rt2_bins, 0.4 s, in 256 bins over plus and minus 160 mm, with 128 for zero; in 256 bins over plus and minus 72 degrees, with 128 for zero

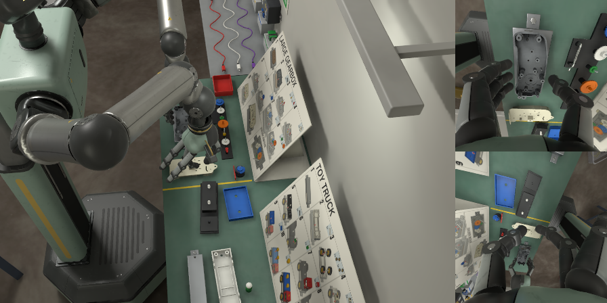R 446 -223 240, -3 -1 -100, -93 -36 3, 14, tips 0 -16 145, 23 102 130, 0 15 146, -23 102 129. L 397 107 68, 0 1 -100, 100 2 0, 61, tips 0 39 145, 23 -39 147, 0 -39 147, -23 -39 147. Base. Camera 445 -957 1251, 6 60 -80, 99 -10 0

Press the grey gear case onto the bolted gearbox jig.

0 128 128 128 128 128 128 227 128 128 128 128 128 128 128 128 128 128 128 128 128 128 112 128 128 128 123 128 127 128 128 128 128 128 128 128 128 128 128 128 128 128
